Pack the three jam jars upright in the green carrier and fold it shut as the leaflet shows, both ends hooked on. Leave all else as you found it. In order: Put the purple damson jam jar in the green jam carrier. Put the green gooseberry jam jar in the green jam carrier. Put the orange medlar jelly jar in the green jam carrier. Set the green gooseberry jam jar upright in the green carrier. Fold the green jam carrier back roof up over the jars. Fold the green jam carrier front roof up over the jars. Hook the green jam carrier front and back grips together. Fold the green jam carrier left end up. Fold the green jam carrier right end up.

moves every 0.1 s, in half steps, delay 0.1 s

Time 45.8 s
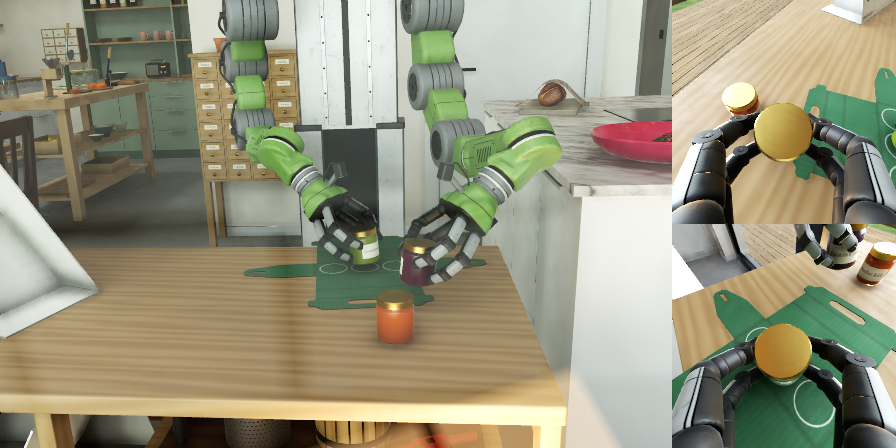C517 R512598530560565452437500422041t519471646i518528646m482529646r482470646e452556634 L532588480428565476468500595039t519527646i518472646m482469646r482529646e562558571

R499512502
R499508502
hold
hold
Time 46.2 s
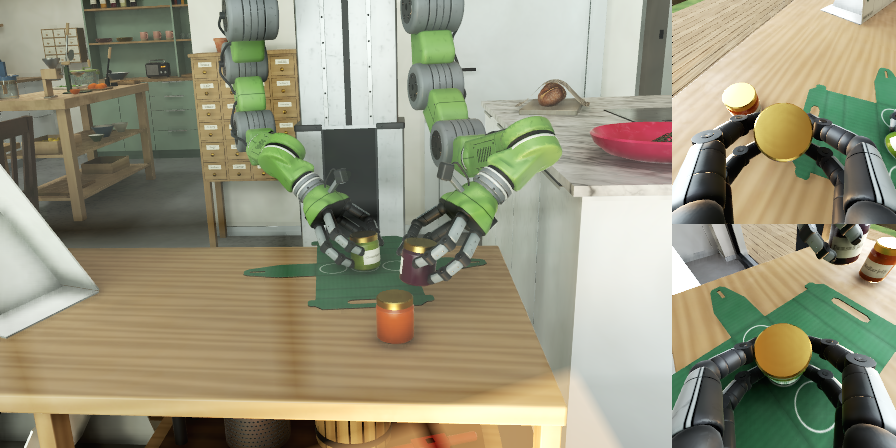C517 R512600530560564452437500422041t519471646i518528646m482529646r482470646e452556634 L532588480428565476468500595039t519527646i518472646m482469646r482529646e562558571

hold
R499504502t500507499i500489498m500490498r500511498
Rt499500500i500499500m500500501r500501500
R498504504t500499500i500501500m500501500r500499500
Rt500499500i500501500m500502500r500499500
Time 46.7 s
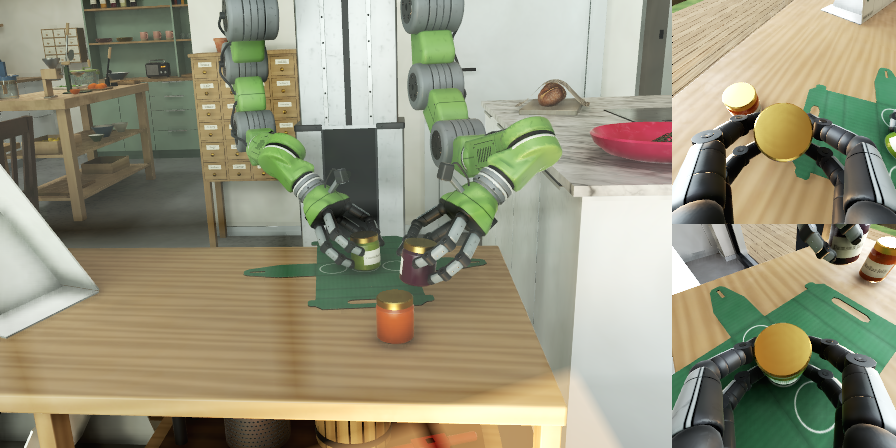C517 R512600530560564452437500422043t519470647i518529647m482529646r482469646e452556633 L532588480428565476468500595039t519527646i518472646m482469646r482529646e562558570

Rt500499500i500502500m500502500r500498500
Rt500498500i500502500m500502500r500498500
Rt500491500i500509500m500509500r500491500
Rt500484499i500514500m500514500r500487500
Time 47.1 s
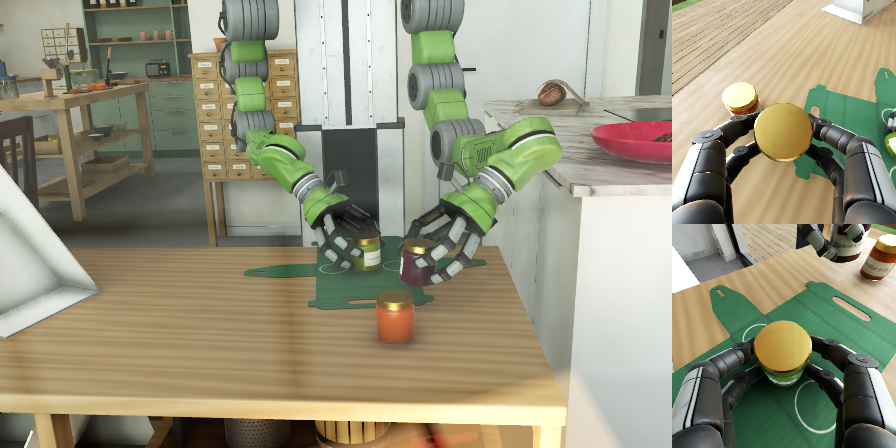C517 R512601530560564452437500422048t519468647i518532647m482532646r482467646e452557634 L532588480428565476468500595039t519527646i518472646m482469646r482529646e562558571

Rt500482500i500518500m500518500r500483500
Ri500514500m500514500r500487500
hold
Rm500504500
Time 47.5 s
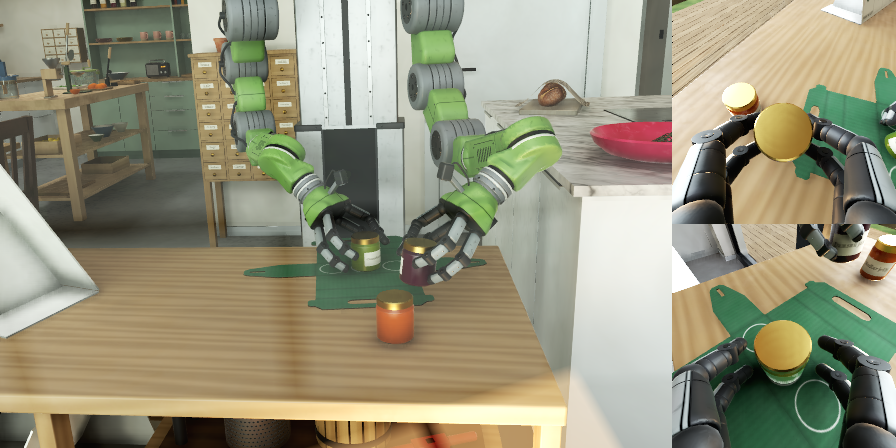C517 R512601530560564452437500422082t519450647i518548647m482548647r482452647e452557634 L532588480428565476468500595039t519527646i518472646m482469646r482529646e562558571

hold
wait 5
R498498504
R496494505
R489486511 L508496501
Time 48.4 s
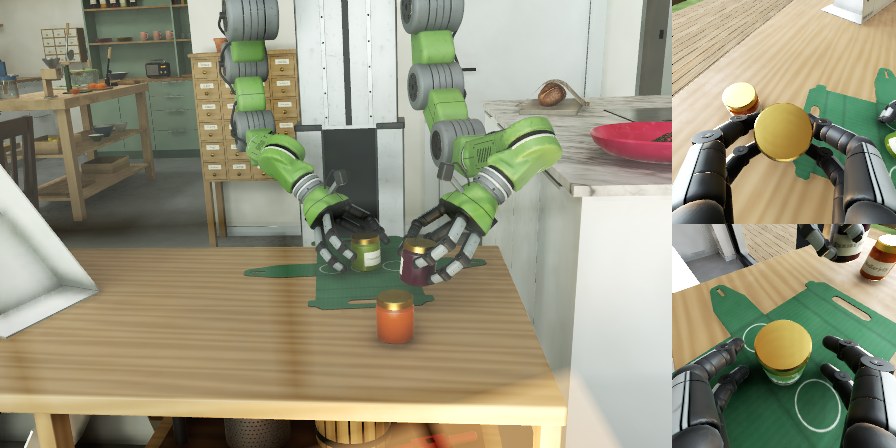C517 R512600530560564452437500422087t519448647i518551647m482552647r482449647e452556634 L532588480428565476468500595039t519527646i518472646m482469646r482529646e562558571

R480474518 L522496500
R471460523 L544496499
R465446522500502500500 L568498498
R468438504500504500500 L571498495
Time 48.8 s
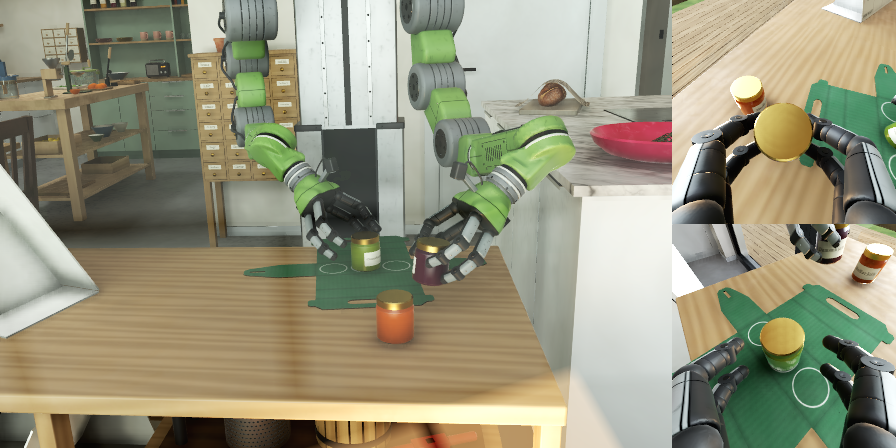C517 R507594533560564452437500422087t519448647i518551647m482552647r482449647e451554638 L539588480428564476468500595039t519527646i518472646m482469646r482529646e564557570

R480440474500508500500 L556498495
R492452440500512500500 L534498497
R502470416502516501500 L513498499
R508484404500516500500
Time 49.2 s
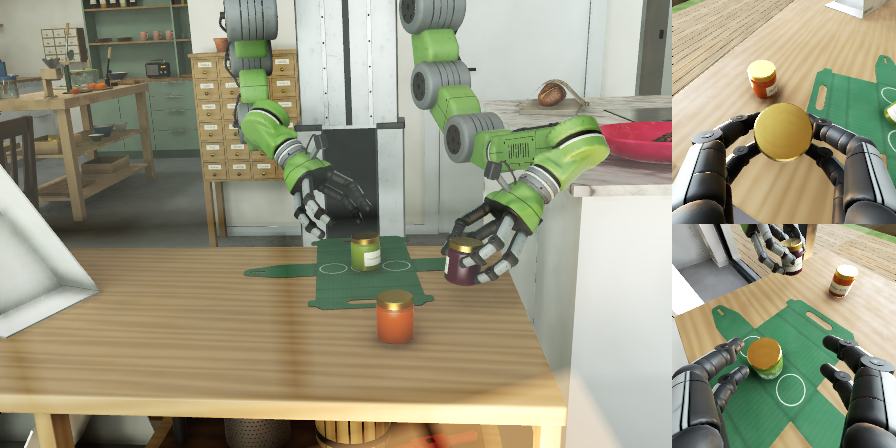C517 R503583525556564448432500427087t519448647i518551647m482552647r482449647e453552635 L549588479427564476468500595039t519527646i518472646m482469646r482529646e570555567

R512496399500514500500
R514506400500512500500 Le499510502
R514510398497510501500
R516514398497510501500
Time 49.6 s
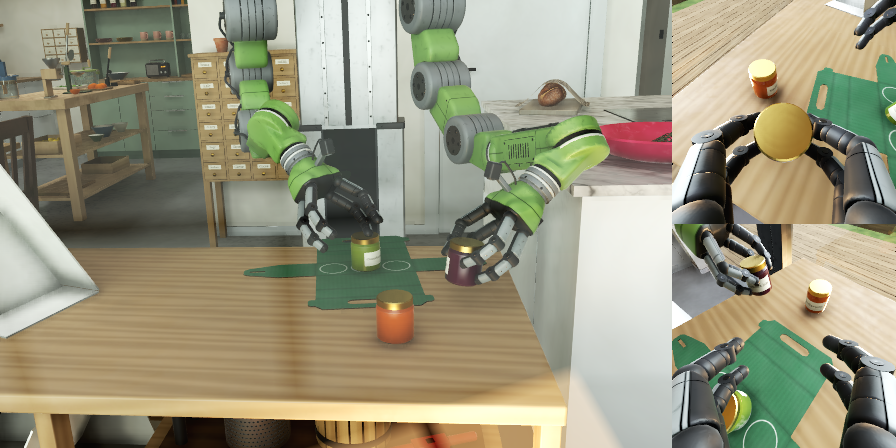C517 R506583503551564443425501433087t519448647i518551647m482552647r482449647e457554616 L549588479428565476468500595039t519527646i518472646m482469646r482529646e570555567

R516514398498508499500
R515514402500508500500
R513512406 Lr501480494
R513510423497504501500
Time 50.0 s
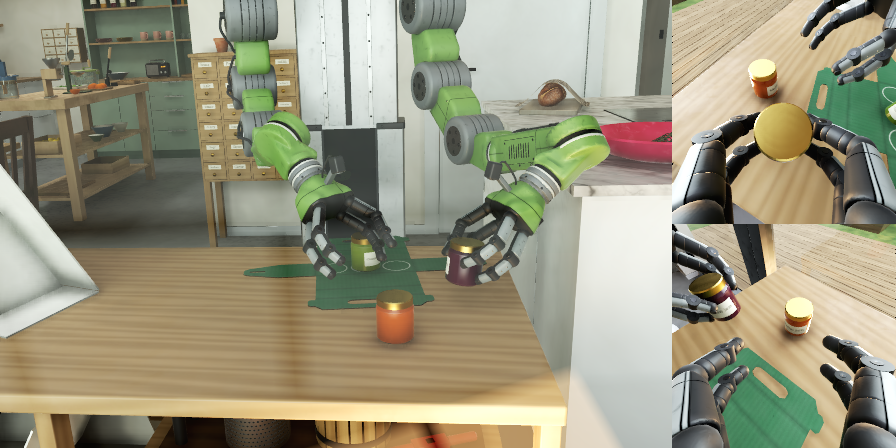C517 R510586481548565441422501438087t519448647i518551647m482552647r482448647e462553596 L549588479428565476468500595039t519527646i518472646m482469646r482529646e570555567

R507506447497504501500
R503504471
hold
L498496504
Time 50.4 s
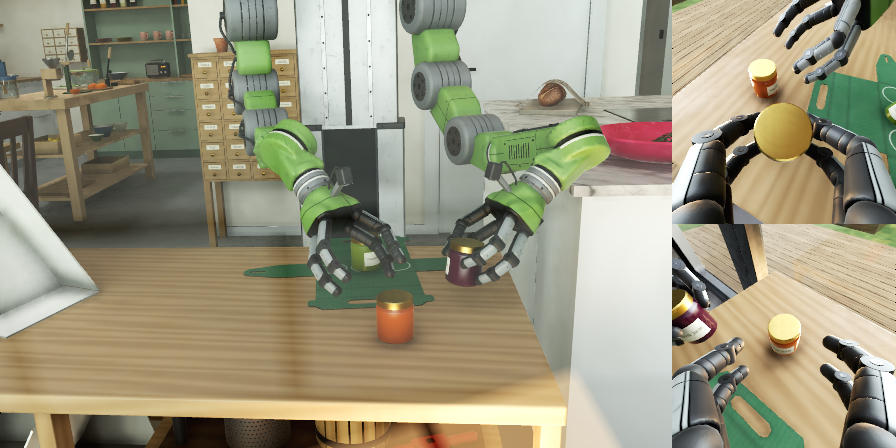C517 R511588470547565440421500439087t519448647i518551647m482552647r482448647e464550584 L549588478428565476468500595039t519527646i518472646m482469646r482529646e570556567

hold
R499498502
R503504499t500507500i500496500m500495500r500505500
R508512492
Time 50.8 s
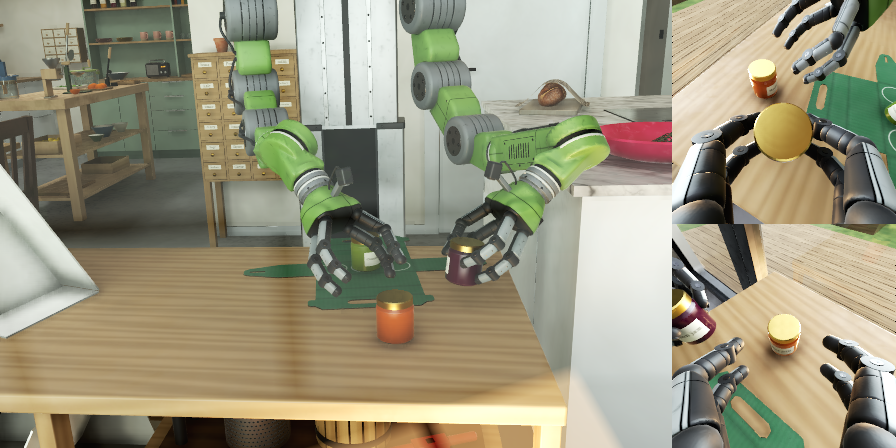C517 R512588470547564439421500439087t519448647i518551647m482552647r482449647e464550583 L549588479428564476468500595039t519527646i518472646m482469646r482529646e570556567

R514524482r500505500 Lt500489498i501517496m501519495r501479494
R520536472t500502500i500496500m500495500r500505500
R525540467i500496500m500495500r500505500
R526538468i500496500m500495500r500505500
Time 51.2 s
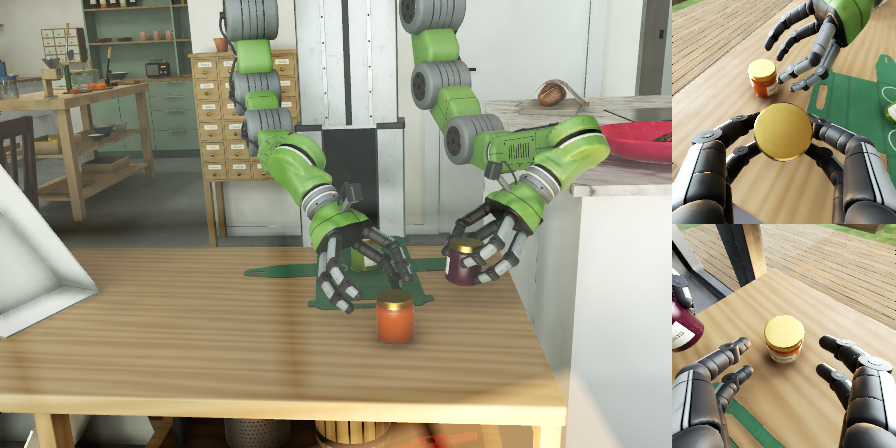C517 R515594465547565439421500439076t519455647i518547647m482546647r482454647e466550579 L549588479428565476468500595039t519526646i518472646m482469646r482529646e570556567

R522530474t500502500i500496500m500495500r500505500
R514522482t500503500i500495500m500495500r500505500
R506512490t500504500m500495500r500505500
Rt500504500i500495500m500495500r500505500
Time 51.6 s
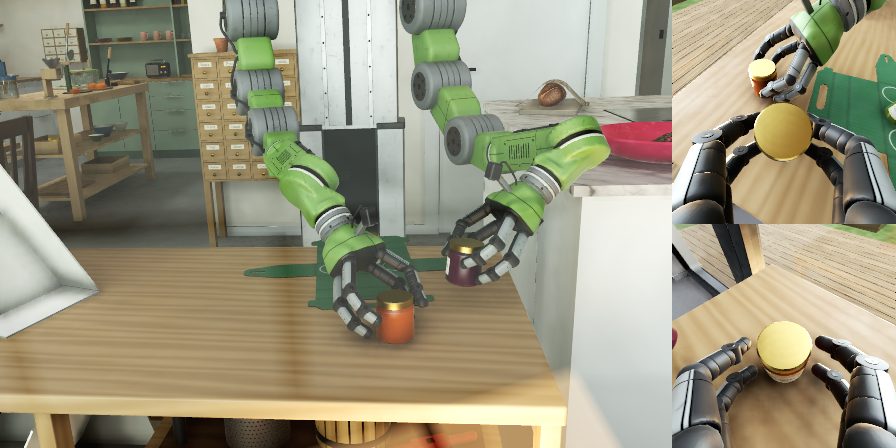C517 R520601459547565439421500439069t519457647i518542647m482540647r482460647e470548571 L549588479428565476468500595039t519526647i518472646m482469646r482529646e570556567

R499498502t500505500i500495500m500495500r500505500
Rt500505500i500495500m500495500r500505500
Rt500505500i500495500m500495500r500505500
Rt500505500i500495500m500495500r500505500
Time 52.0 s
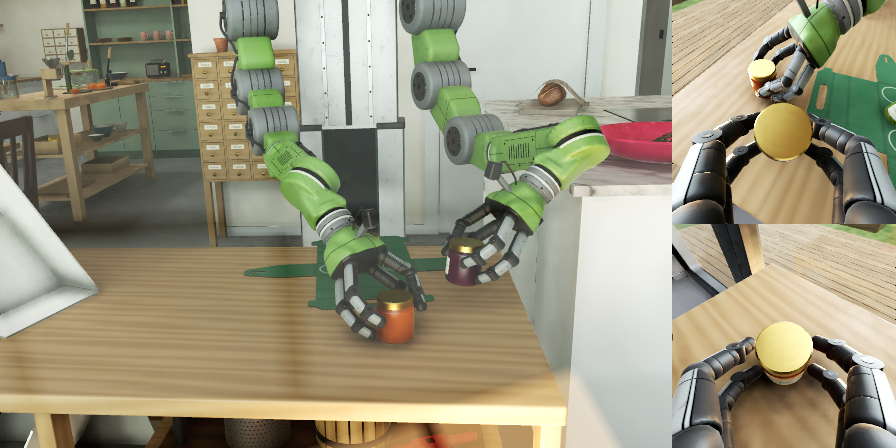C517 R520601459547564439421500439058t519462647i518537647m482535647r482466647e470548571 L549588479428564476468500595039t519526647i518472646m482469646r482529646e570556567

Rt500505500i500495500m500495500r500505500
Rt500505500i500495500m500495500r500505500
Rt500505500i500494500m500499500r500501500
Rt500506500i500494500
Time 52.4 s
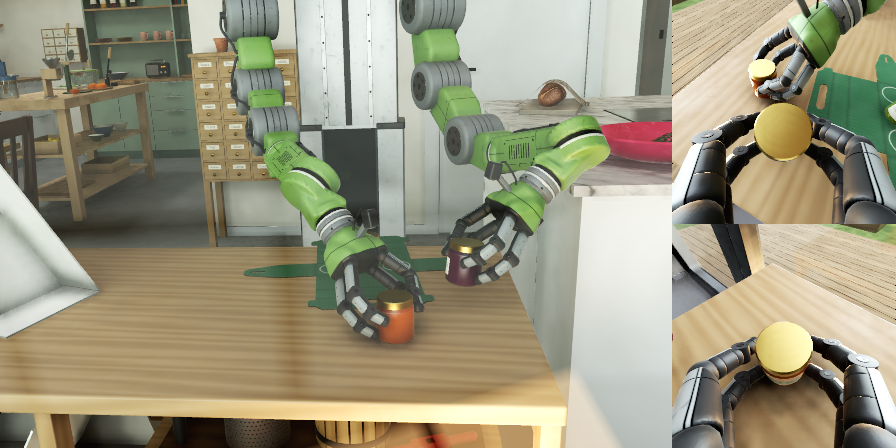C517 R520601459546564439421500439047t519468647i518532647m482532647r482469647e470548571 L549588479428564476468500595039t519526647i518472646m482469646r482529646e570556567

Rt500506500i500499500
R498494504t500505499i500492498m500491498r500509498 L490496502
R498486504t500510497i500484496m500483496r500517496 L476498505
R497474503t500514495i500476492m500476493r500522493 L474498506
R491460507498494499500i500478493 L484496506
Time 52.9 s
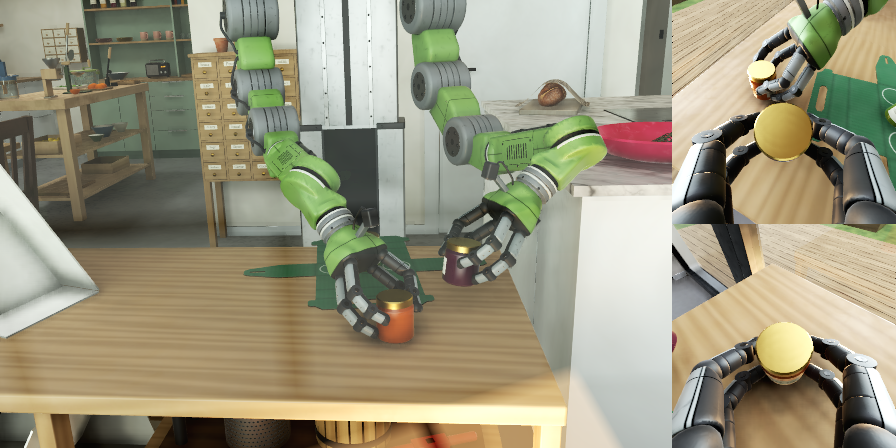C517 R520600459546565439421500439043t519471647i518530647m482531647r482470647e470548571 L547588479428564476468500595039t519526647i518472646m482469646r482529646e569556567

R483460515500486500500r500521494
R473470523500478500500m500479494
R464476528501472498500 L481496503
R458486533501468498500 L448498506
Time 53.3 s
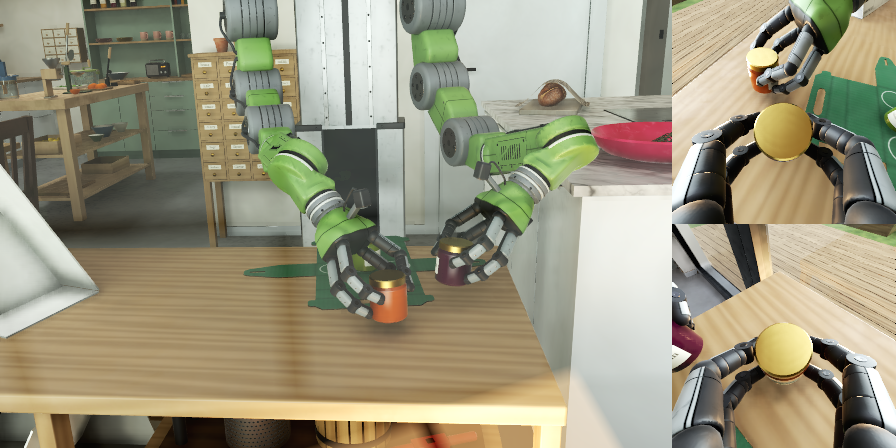C517 R517593462552564444427499432042t519471646i518529646m482530647r482471646e467547572 L545588479428565476468500595039t519526647i518472646m482469646r482529646e568556568

R458486534500466500500 L432498508
R457490536500464500500 L444498509
R458486534500462500500 L466496508
R458488534500462500500 L487498505
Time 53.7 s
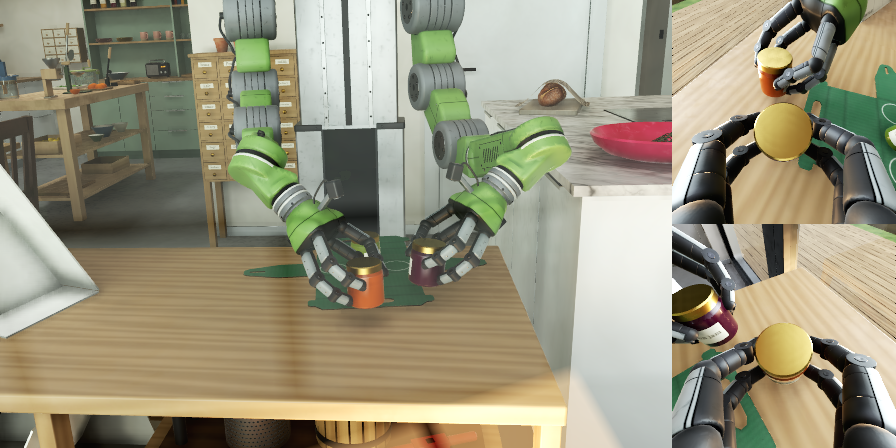C517 R509591469564564458445500417042t519471646i518529646m482530647r482471646e461547573 L534588480428565476468500595039t519526647i518472646m482469646r482529646e563558570

R458488534500466500500 Lt499489497i501517496m501519495r501479494
R461488531501468498500 Li501517496m501519495r501479494
R468490526501472498500 Li501517496m501519495r501479494
R476494520500480500500 Li501517496m501519495r501479494
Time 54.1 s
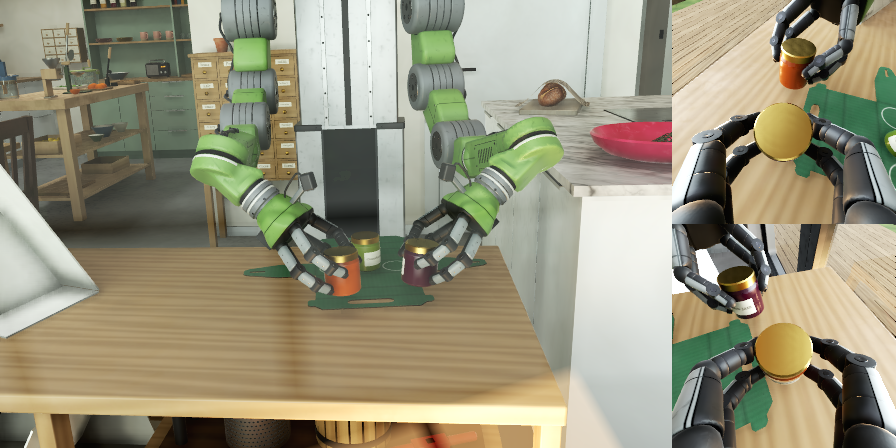C517 R501589476572564475467500406042t519471646i518529646m482530647r482471646e456545569 L533588480428565476468500595039t518526647i518472646m482469646r482529646e563559571

R486496514500488500500 Li501517496m501519495r501480494
Li501517496m501519495r501480494
Li501517495m501519495r501480493
Li501517495m501519495r501479493
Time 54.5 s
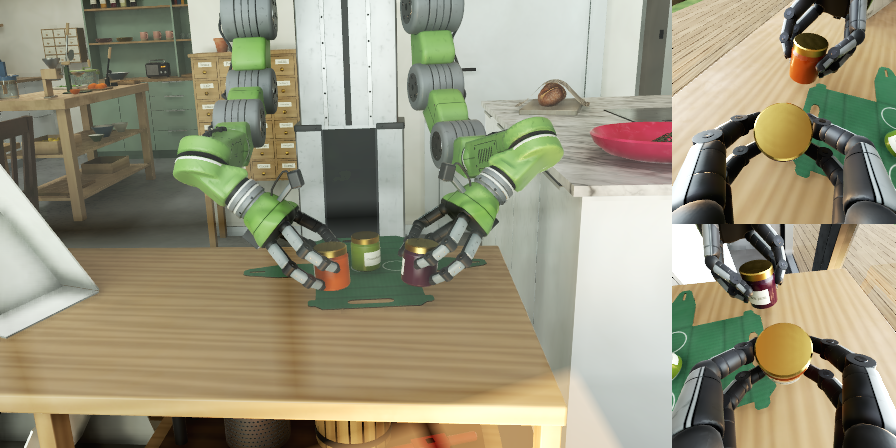C517 R497588479575564482477500403042t519471646i518529646m482530647r482471646e454543568 L533588480428565476468500595039t518526647i518472646m482469646r482529646e563559571

Li501517496m501519495r501480494
Li501517495m501519495r501480494 B497500500
B487499499
B473498498
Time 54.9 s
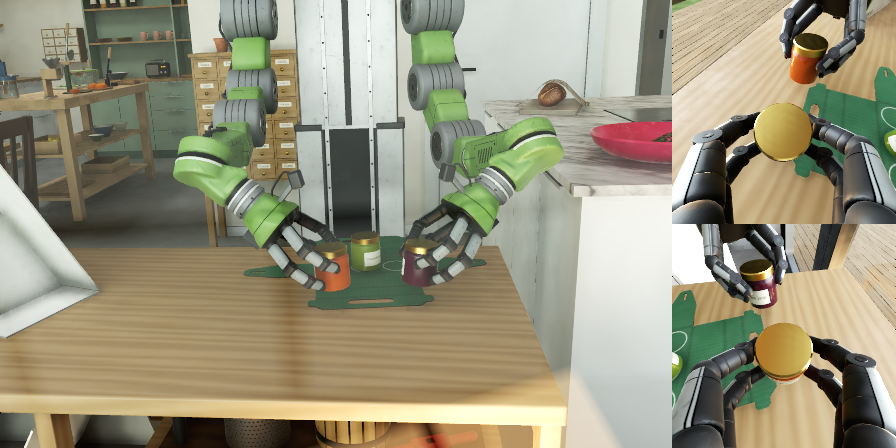C517 R497589479575564482477500403042t519471646i518529646m482530647r482471646e454543568 L533589481428565476468499595039t518526647i518472646m482469646r482529646e563559571

B460497497
B449497497
B442496497
B439496496
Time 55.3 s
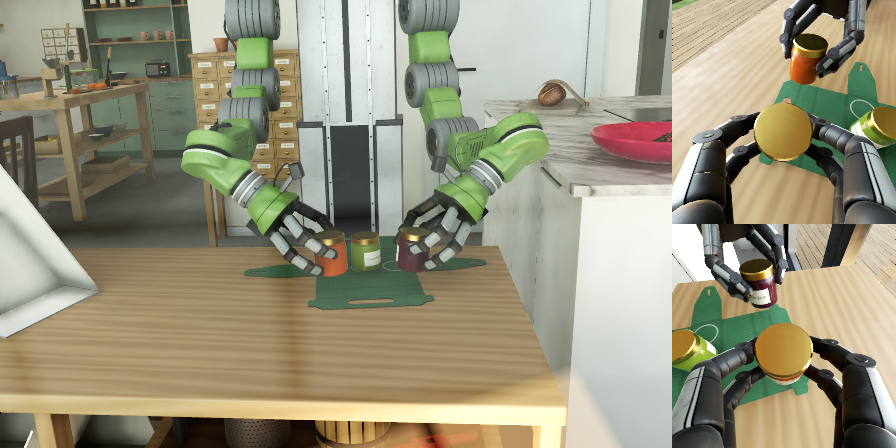C517 R497588498575564482476500403042t519471646i518529646m482530647r482471646e454543585 L532588499427565476469500595039t518526647i518472646m482469646r482529646e562559587

B440496496
B444497496
R499500497 B452497497
B463498497
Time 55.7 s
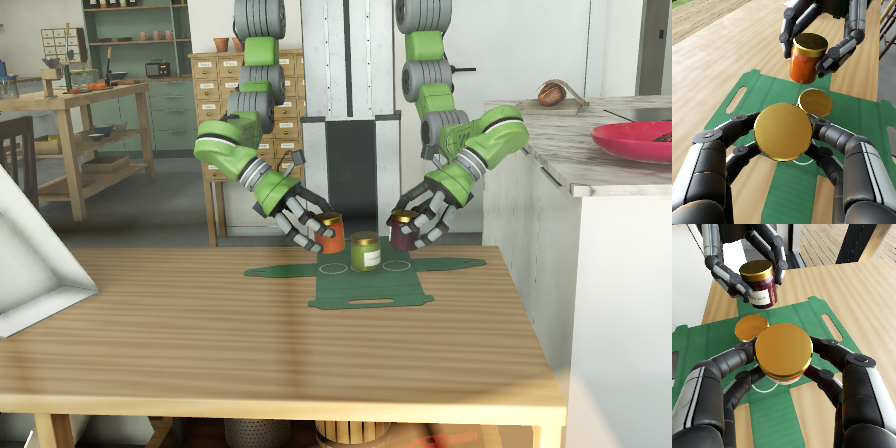C517 R496588524574564480475500403042t519471646i518529646m482530647r482471646e454543610 L531588525427564477470500595039t518526647i518472646m482469646r482529646e563559611

B476498498
hold
L500502496500500500500
hold
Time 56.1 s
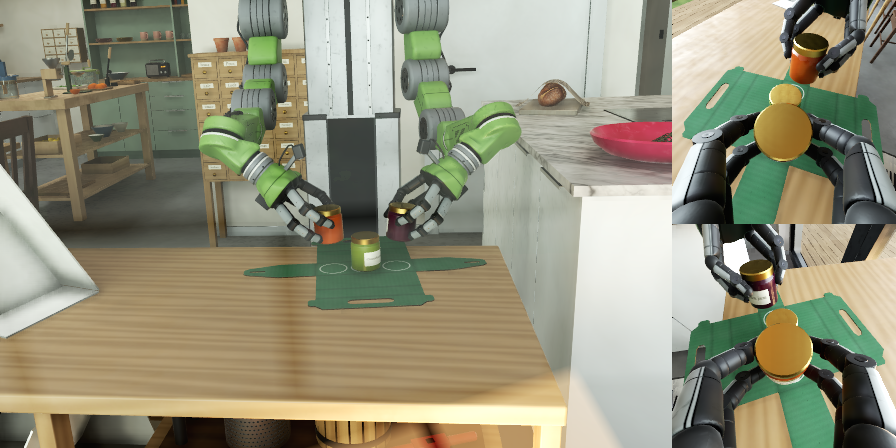C517 R495588533574564480474499403042t519471646i518529646m482530647r482471646e454543621 L530588534427564477470500595039t518526647i518472646m482469646r482529646e563558622

hold
hold
L500490511
hold
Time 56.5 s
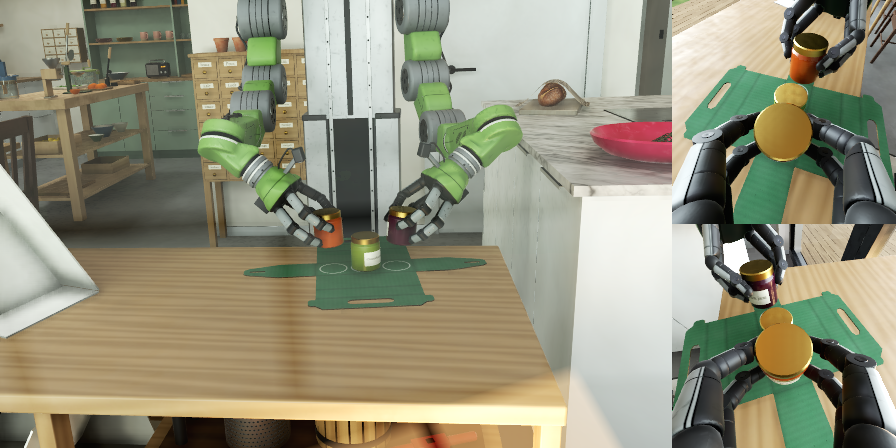C517 R495588531574564480474500403042t519471646i518529646m482530647r482471646e454543621 L530589532427564477470500595039t518526647i518472646m482469646r482529646e563559622

hold
hold
hold
R499512497 L494512498
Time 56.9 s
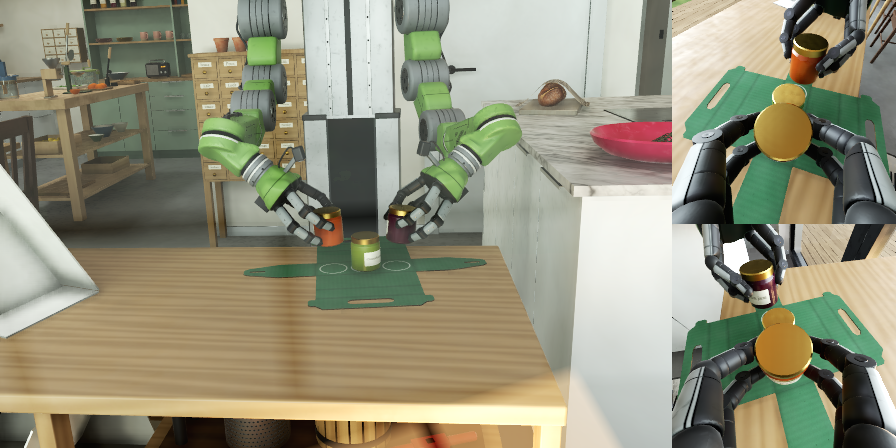C517 R495588531574564480474500403042t519471646i518529646m482530647r482471646e454543621 L530588532427564477470500595039t518526647i518472646m482469646r482529646e563559622

R502526496 L490526494
R505536493 L484536491
R508538492 L484538491
R506532496 L489532495
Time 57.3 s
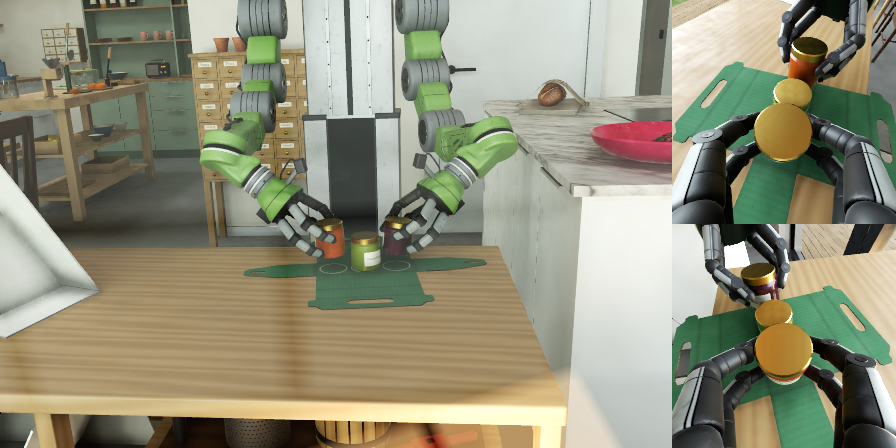C517 R496595530574564481475500403042t519471646i518529646m482530647r482471646e454543619 L528595530427564478471500596039t518526647i518472646m482469646r482529646e562559621

R504522502 L496524500
R500514504 L498514504
R500510504 L498508504
hold
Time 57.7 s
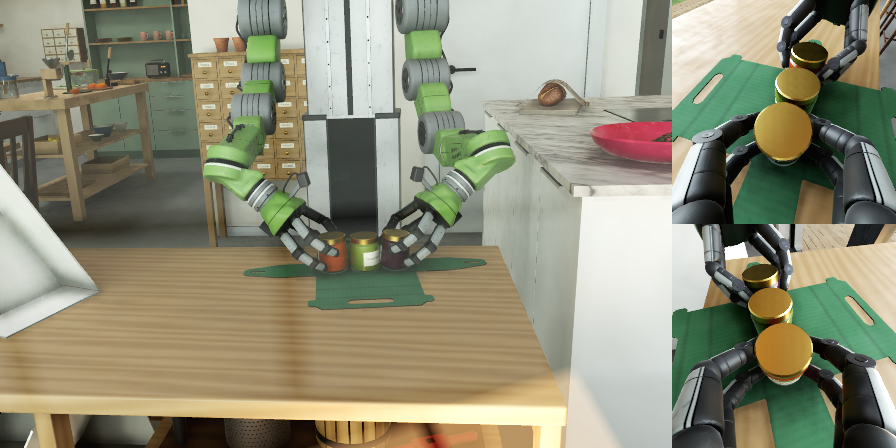C517 R497600529574564480475500403042t519471646i518529646m482530647r482471646e454544618 L527599529427564477470500596039t518526647i518472646m482469646r482529646e562560621

hold
Rt500510497i500484496m500484496r500516496 L498506504t500492497i501513497m501515497r501485496
R499500502t500503499i500495499m500494499r500506499 Lt500497499i500505499m500505499r500495499
Rt500499500i500501500m500501500r500499500 Lt500501500i500499500m500499500r500501500
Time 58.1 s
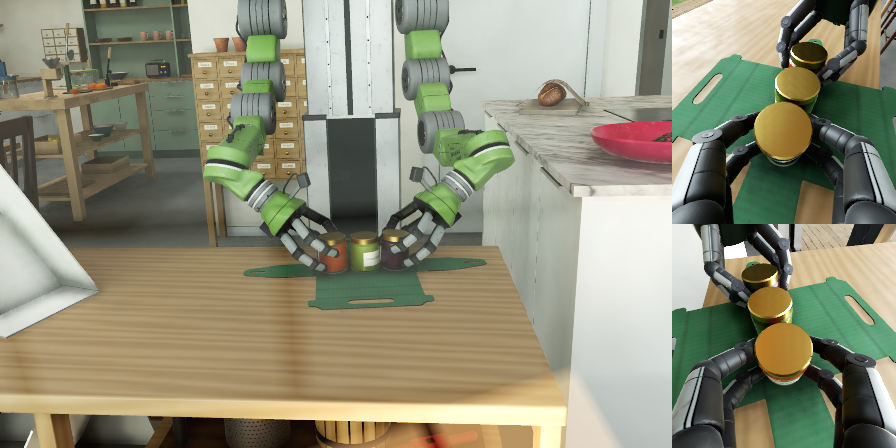C517 R497600529574564480474500403042t519471646i518529646m482530647r482471646e454544617 L527600529427564477470501596039t518527646i518472646m482469646r482529646e562560620

Rt500499500i500501500r500499500 Lt500501500i500499500m500499500r500501500
Rt500499500i500502500m500502500r500499500 Lt500502500i500499500m500498500r500502500
Rt500498500i500502500m500502500r500498500 Lt500502500i500498500m500498500r500502500
Rt500495500i500505500m500506500r500495500 L501500503t500507500i500495500m500495501r500505501
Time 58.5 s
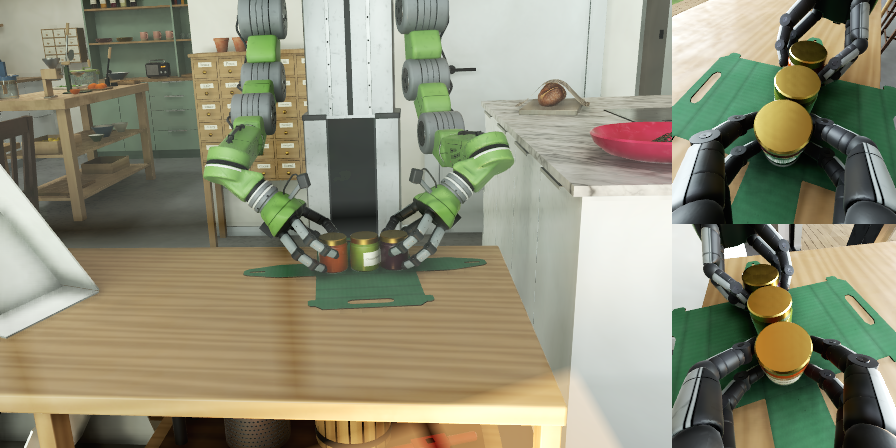C517 R497600529574564480474500403047t519469647i518532647m482532647r482468646e454544617 L527600530427565477470500596045t518529647i518469647m482466646r482531646e561560621

R501498503500500500500t500488500i500511500m500511500r500488500 Lt500513500i500488500m500489501r500511501
Rt500484500i500515500m500515500r500485500 Lt500516500i500483500m500484501r500516501
Rt500488500 Lt500513500i500487500m500487500r500513500
Lm500493500
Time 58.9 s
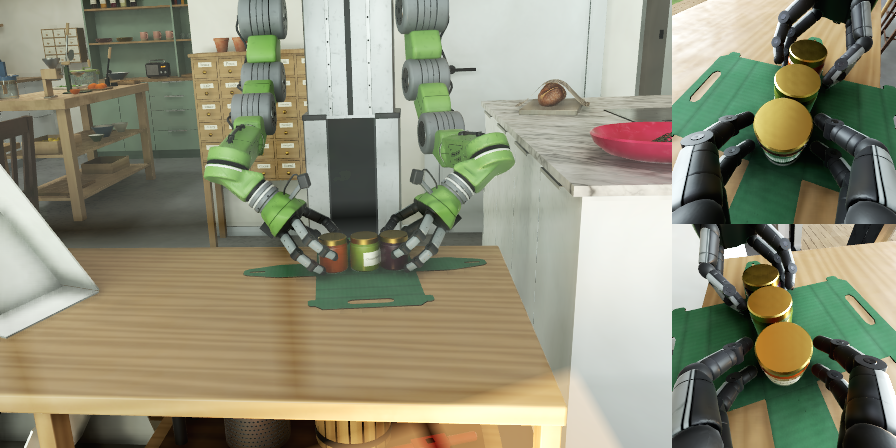C517 R497600529574564480474500403072t519456647i518543647m482543647r482457647e455544618 L527601530427564477470500596071t518543647i518456647m482454647r482543647e562560621

Lm500499500
Lm500501500r500501500
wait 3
R498498504
R494494504 L503494503
R490490504 L508490506
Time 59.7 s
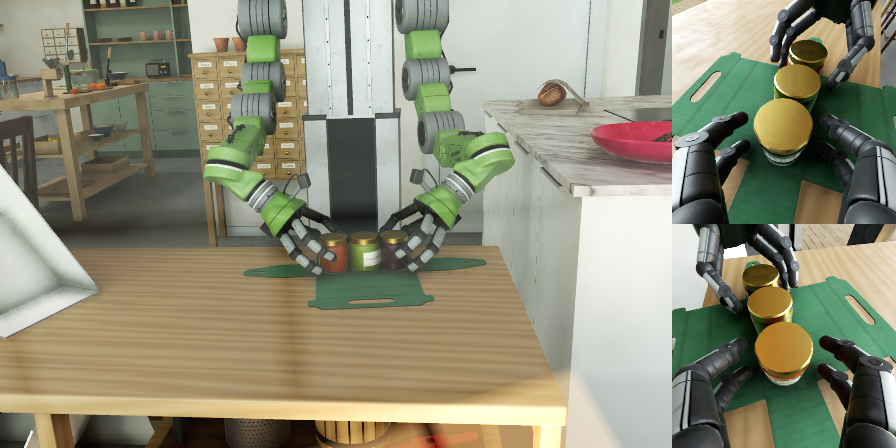C517 R497600529574564480474500403079t519452647i518548647m482548647r482453646e455545618 L527600530427564477470500596080t519548647i518452647m482451647r482548647e562560621

R477476508 L520478508
R464462513 L531464513
R456452518497498501500 L538450514498502499500
R457448521494496504500 L533440514494504498500
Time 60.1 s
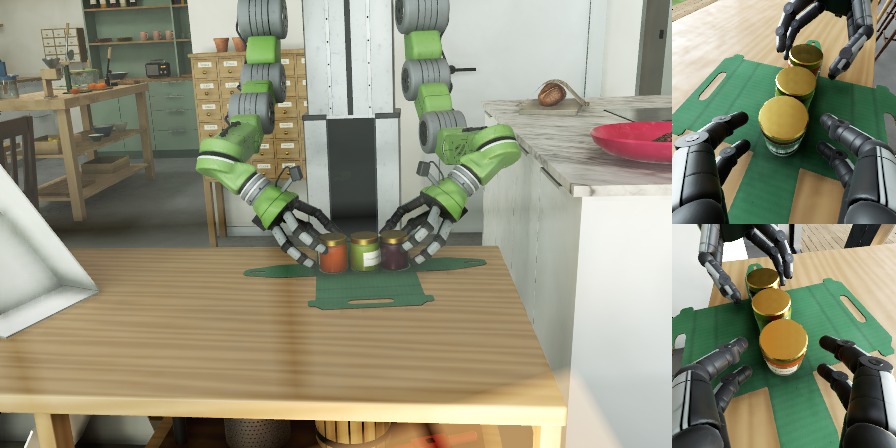C517 R492596531574564480474500403079t519452647i518548647m482548647r482452646e453544620 L531596531427564477470500595080t519548647i518452647m482451647r482548647e563559622

R467460523486492507500 L511442509488508493500
R480478526480488511500 L487450501481512488500
R490494528475484513500 L467460495476514486500
R497500529472482514500 L459468494472516484500
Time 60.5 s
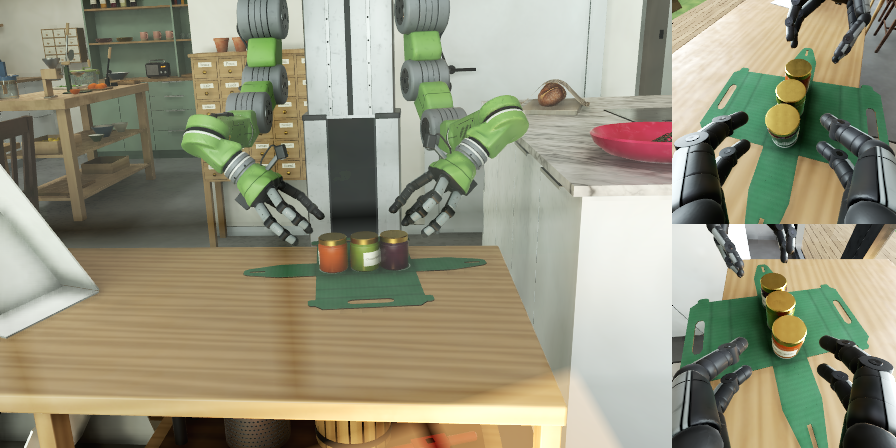C517 R485588535572566477479489403079t519452647i518548647m482548647r482452646e451545626 L534585532429566475475510596080t519548647i518452647m482451647r482548647e563558623

R498504530470482514500 L459474494471516481500
R500504530470482516500 L464478494470516483500
R500504530470482516500 L467482495470516483500
R500504530470482516500 L471484497470516483500
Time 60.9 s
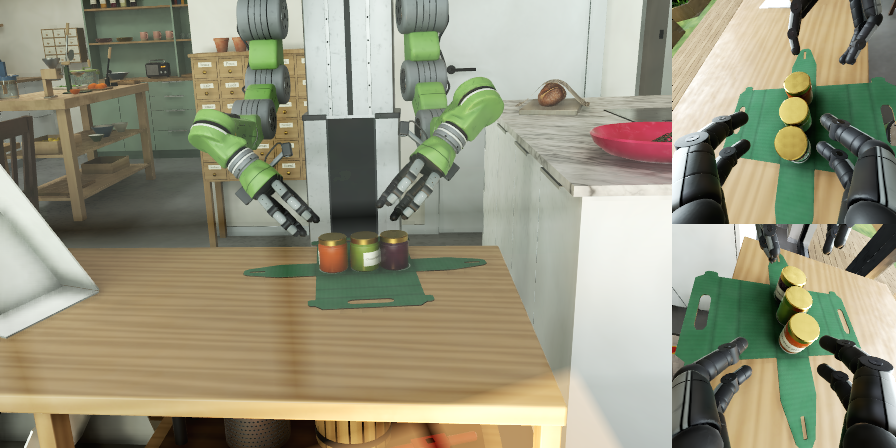C517 R484589541567568472494466406079t519452647i518548647m482548647r482452646e453550635 L526579530435569469489533594080t519548647i518452647m482451647r482548647e559559624

R500504530470482516500 L473486497470516483500
R500504530472482514500 L476490496470516483500
R498506532472482514500 L477492497470516483500
R498506530470482516500 L478494495470516483500
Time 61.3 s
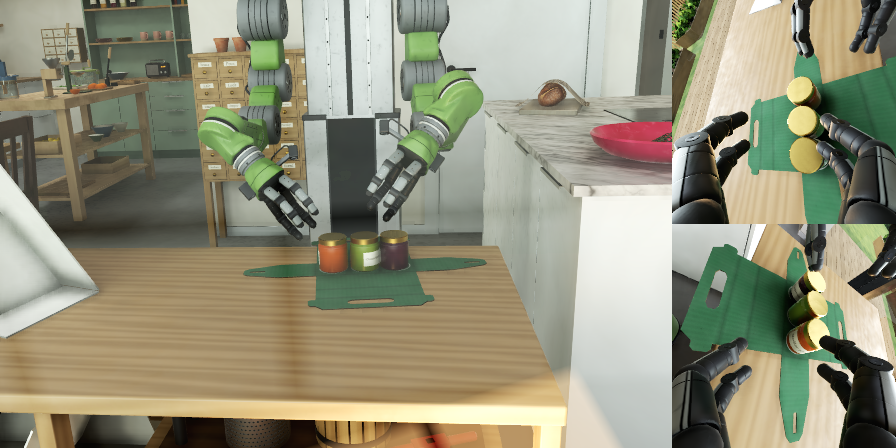C517 R484590547563569465512447416079t519452647i518548647m482548647r482452646e454555645 L520576529439569461506553585080t519548647i518452647m482451647r482548647e556560626

R500506530470484516500 L478494495471516481500
R500504530470484516500 L477496497471516481500
R500504530470482516500 L476496496470516483500
R500506530470482516500 L474496494472516484500
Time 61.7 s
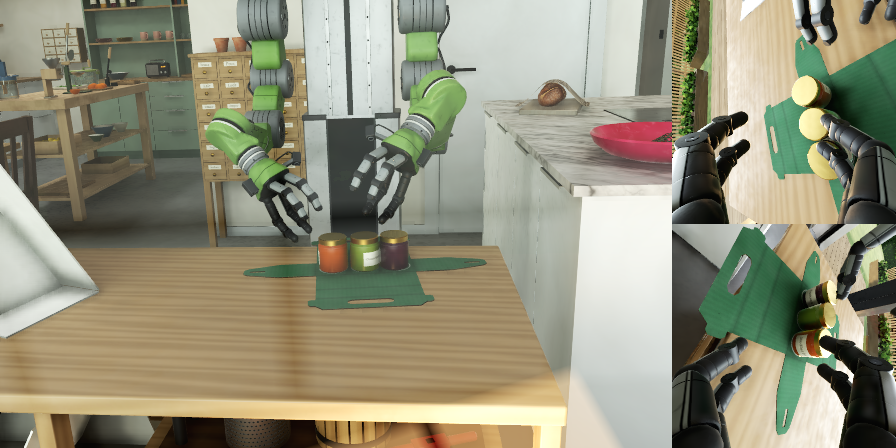C517 R484591553560567457528432433079t519452647i518548647m482548647r482452646e455559656 L515575527443568453524568570080t519548647i518452647m482451647r482548647e554562628

R499506528472484514500 L473498493472514484500
R498504525475486513500 L473496493474512485500
R500502522481488509500 L478498495480510490500
R500502515487492505500 L486496498487506495500
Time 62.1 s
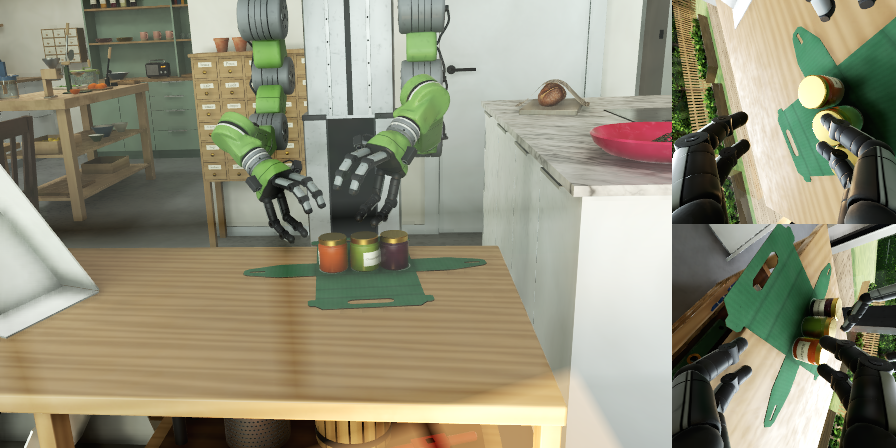C517 R484592558559564451544424452079t519452647i518548647m482548647r482452646e457562665 L510575525446565446540576552080t519548647i518452647m482451647r482548647e552564630

L494498500493504497500
R501500503497498501500
hold
hold
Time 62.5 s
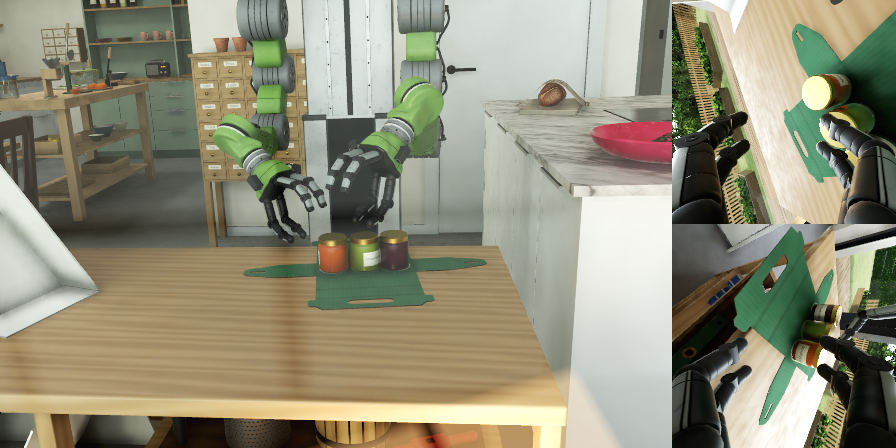C517 R484592560559563449548422459079t519452647i518548647m482548647r482452646e457563668 L508575524446563444544578545080t519548647i518452647m482451647r482548647e551564631

R499502502 L501508503
R499506502 L501520503
R504514502 L500526504
R506518502 L502526505
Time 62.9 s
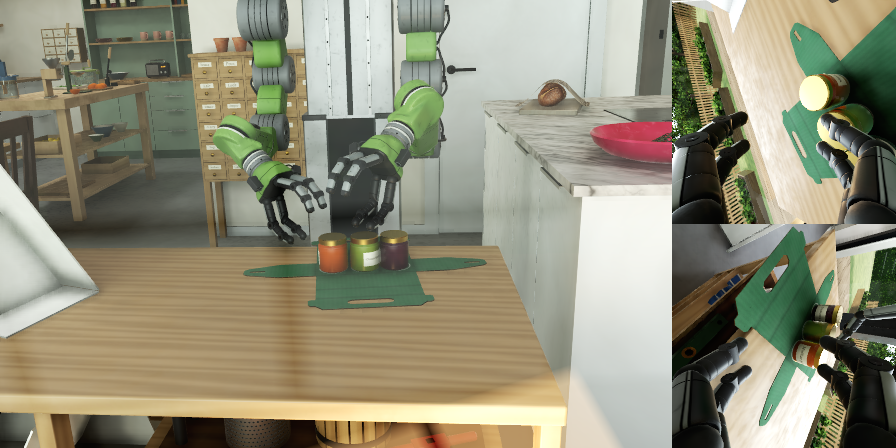C517 R484593560559563449548422459079t519452647i518548647m482548647r482452646e457563668 L508577525446563444544578545080t519548647i518452647m482451647r482548647e552565631

R510514502 L502522505
R513508501 L504520506
R514500502 L503518503
R513498501 L501516503t500506500r500505500
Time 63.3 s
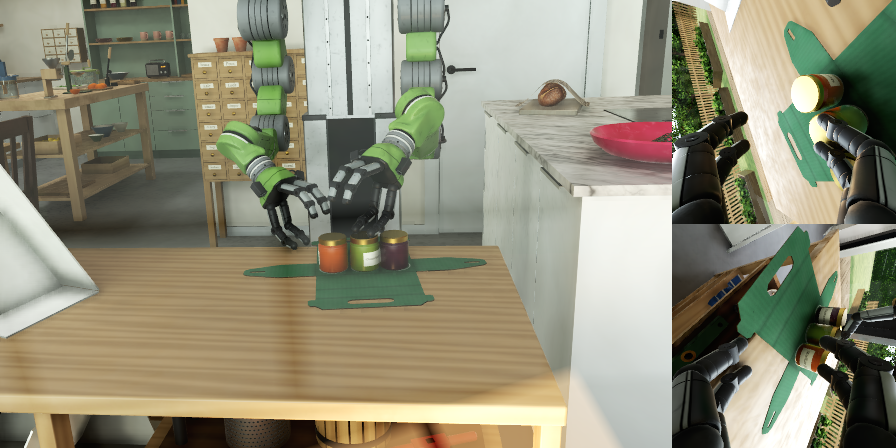C517 R486596560559563449548422459079t519452647i518548647m482548647r482452646e457563668 L508580525446563444544578545075t519543647i518452647m482451647r482544647e552566633

R507496499 Lt500508500r500507500
R501496498 Lt500510500r500508500
R496498500 Lt500511500r500509500
R491500501 Lt500512500r500510500
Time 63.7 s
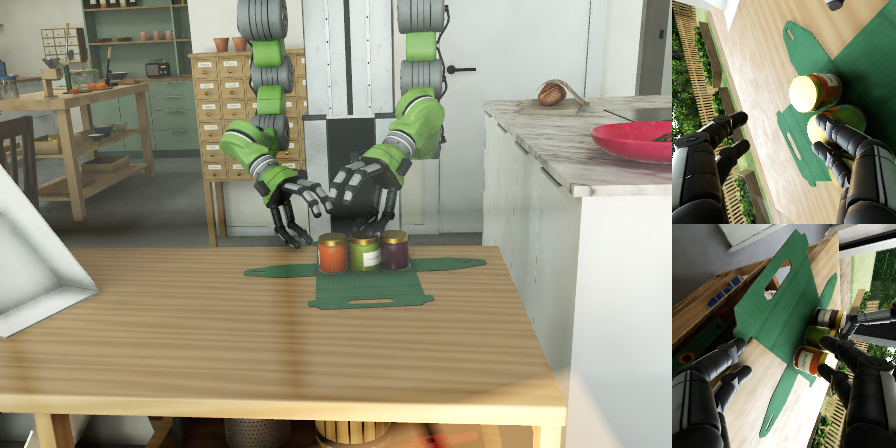C517 R487596560559563449548422459081t519451646i518548647m482548647r482452646e457563668 L508581525446563444544578545074t519542646i518452647m482451647r482543646e552566633

R496504500 Lt500513500r500511500
Lt500514500r500511500
R507502499 L501516503t500514500r500512500
R512498498503500499500 Lt500515500
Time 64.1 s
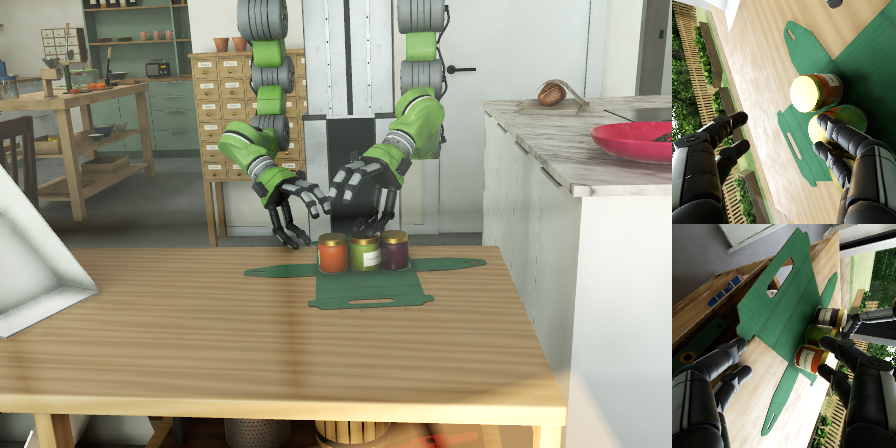C517 R486596560559563449548422459080t519452647i518548647m482548647r482452646e457563668 L508580525446563444544578545076t519544647i518452647m482451647r482544647e552566633

R512492496509500499500 Lt500515499r500512499
R512486492517500501500 Lt500515499r500512499
R511480485526500500500t500502500 Lt500516499r500513499
R508474480533500499500 Lt500516499
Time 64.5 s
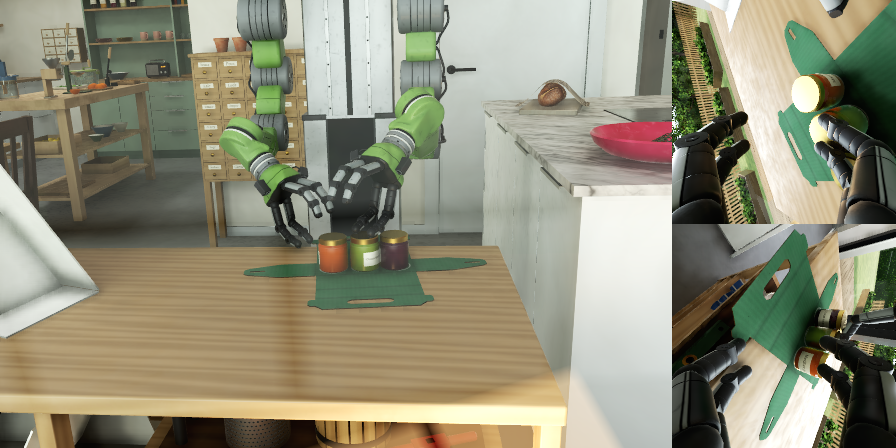C517 R488595560559566453548425454082t518450646i518548647m482548647r482452646e457562665 L508580525446562444544578545078t518545647i518452647m482451647r482546647e552566633

R508470475537502500500t500505500
R507472473537502500500
R506474470537500500500t501507501 Lt500516499r500512499
R507476468539500499500t501508501 Lt500505500i500504500m500504500r500500499
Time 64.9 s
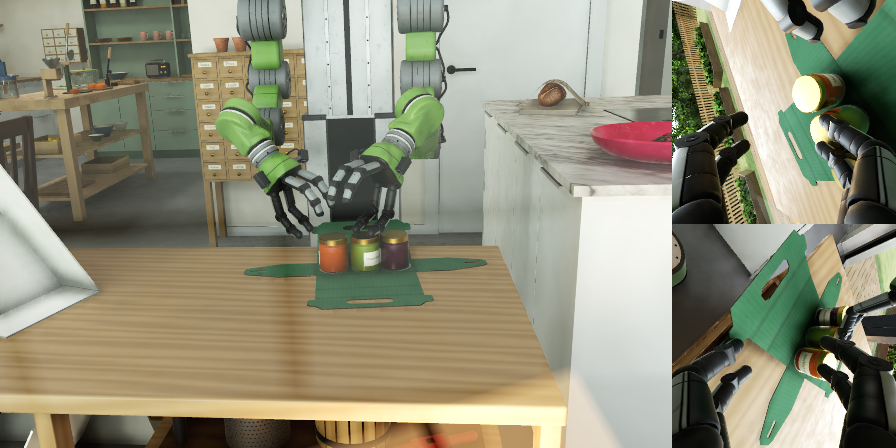C517 R488590556558576471548439437084t518447646i518548647m482548647r482452646e456556649 L508580525446563444544578545078t518546647i518452647m482451647r482547647e552565632

R508476466539502499500t501509501 Lt500498500i500510500m500510500r500492500
R508478466537502500500t501511500 Lt500493500i500515499m500514499r500486499
R506482466537502500500t501511500 Lt500497500i500509499m500510499r500492500
R504484465537502500500t500511500 Lt500503501i500501500m500502500r500500501
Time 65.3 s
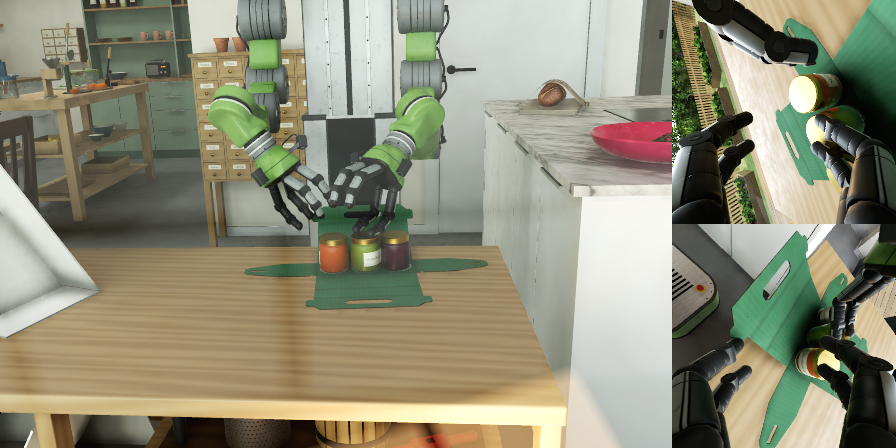C517 R489586550558581494549460423083t519448647i518548647m482548647r482452646e456544630 L509581525446563444544577545063t518539646i518460647m482459647r482539646e552566633

R501486466534500501500 L499502502t500507501i500495501m500496501r500505501
R499488471528500501500t500509500 L497494501t500508501i500493501m500494501r500507501
R489492485515502500500 L501478498t500508500i500494500m500494500r500507500
R479496498502502501500 L508462492500498500500m500495500r500506500
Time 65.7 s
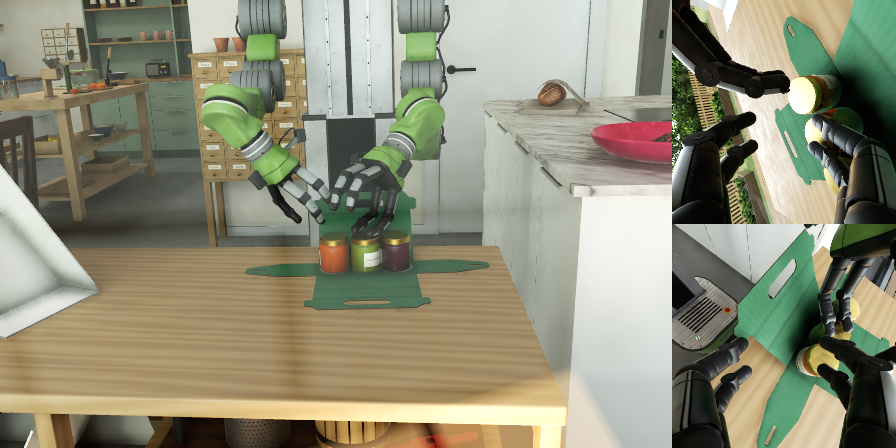C517 R489583543558580515549481415078t519453647i518548647m482548647r482452646e456530611 L508581525446563444544578545063t518539647i518460647m482460647r482539647e552566633

R469496507488502502500t500503500 L532460476500496500500t500501500m500498500r500502500
R466494510478502500500t499495500 L560470460500496500500t500504500i500495500m500495500r500505500
R480490500470502498500t499493500 L580486449500494500500t500503500
R496484488465502501500 L589496442500492500500
